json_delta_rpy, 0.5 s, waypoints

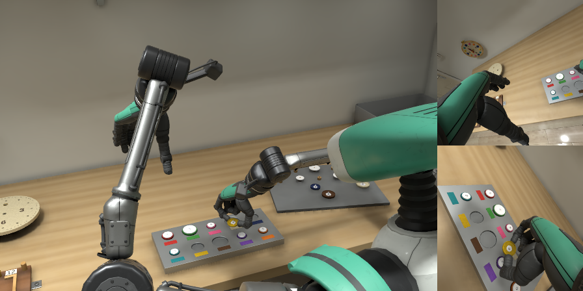R 533 52 892, -1 1 -100, 96 28 -1, 13, tips 17 27 106, 17 66 107, 6 44 68, -10 41 60, -21 41 54. L 467 284 1185, 0 0 -100, -100 0 0, 96, tips 15 12 123, 21 -106 124, 4 -106 125, -13 -107 122, -28 -104 102. Base. Camera -242 613 1578, 75 -50 -44, -57 -82 -3

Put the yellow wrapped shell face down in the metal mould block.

{"right": {"position": {"x": 16.8, "y": 88.0, "z": -14.2}, "rotation": {"roll": 0.1, "pitch": 0.0, "yaw": 2.5}, "grip": 0.11, "thumb": {"thumb_x": 0.0, "thumb_y": 1.4, "thumb_z": -1.0}, "index": {"index_x": 1.0, "index_y": -3.0, "index_z": -1.0}, "middle": {"middle_x": 0.0, "middle_y": 0.0, "middle_z": 0.7}, "ring": {"ring_x": -0.2, "ring_y": -0.4, "ring_z": 0.5}, "little": {"little_x": 0.4, "little_y": 0.0, "little_z": -0.2}}, "left": {"position": {"x": 0.3, "y": 0.4, "z": -0.5}, "rotation": {"roll": -0.1, "pitch": 0.2, "yaw": 0.0}}, "base": {"forward": -0.1, "left": 0.1, "turn_left": 0.0}}
